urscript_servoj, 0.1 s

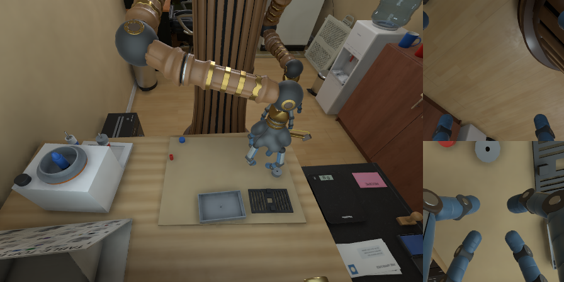R joints 12 73 -100 90 73 -81 139, 602 106 894, -1 -1 -100, 54 -84 0, 56, tips 0 -38 179, 37 0 179, 0 38 179, -38 0 179. L joints 0 -46 8 138 0 -92 95, 201 324 751, 0 11 -99, 20 -97 -10, 195, tips 0 110 179, 110 0 179, 0 -110 179, -110 0 179. Torso joints 422. Base. Camera 1036 -111 1492, -65 4 -76, 1 100 4
servoj([0.2060, 1.2658, -1.7455, 1.5764, 1.2673, -1.4141, 2.4248]) # right
rq_move(182) # right
set_thumb([0.000, -0.038, 0.179]) # right
set_index([0.037, 0.000, 0.179]) # right
set_middle([0.000, 0.038, 0.179]) # right
set_ring([-0.038, 0.000, 0.179]) # right
servoj([0.0083, -0.7999, 0.1473, 2.4031, -0.0004, -1.5971, 1.6653]) # left
rq_move(0) # left
set_thumb([0.000, 0.110, 0.179]) # left
set_index([0.110, 0.000, 0.179]) # left
set_middle([0.000, -0.110, 0.179]) # left
set_ring([-0.110, 0.000, 0.179]) # left
set_torso([0.422])
set_base([0.000, 0.000, 0.0000])

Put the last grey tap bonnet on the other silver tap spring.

servoj([0.0954, 1.2521, -1.7310, 1.4607, 1.2663, -1.3841, 2.3481]) # right
servoj([0.0086, -0.8001, 0.1481, 2.4039, 0.0013, -1.5974, 1.6646]) # left
set_base([0.000, 0.000, 0.0003])
